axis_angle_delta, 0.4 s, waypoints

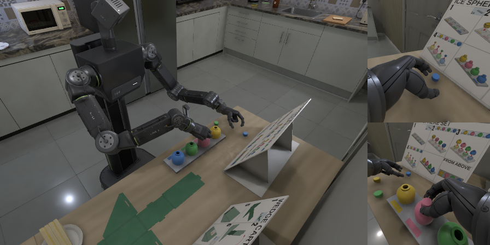R 561 84 85, -9 52 -85, 98 20 2, 22, tips 13 21 105, 20 55 105, 5 56 105, -8 36 48, -18 35 43. L 646 280 51, 67 -45 -59, -55 -84 1, 44, tips 13 -11 104, 20 -67 105, 5 -67 105, -9 -33 55, -18 -33 50. Base. Camera 938 -578 796, -46 61 -65, 79 61 0

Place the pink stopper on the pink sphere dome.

right position: -0.3 0.0 2.1; rotation: -0.56 0.83 -0.08 0.2; gripper: 3.5; thumb: 0.0 -0.7 0.0; index: 0.0 0.9 0.0; middle: 0.0 0.8 0.0; ring: 0.0 -0.1 0.2; little: 0.0 -0.1 0.2
left position: 0.0 0.0 0.0; gripper: 4.4; thumb: -0.1 -0.1 0.0; index: 0.0 0.0 0.0; middle: 0.0 0.0 0.0; ring: 0.0 0.0 0.0; little: 0.1 0.0 0.0
base: 0.0 0.0 0.0
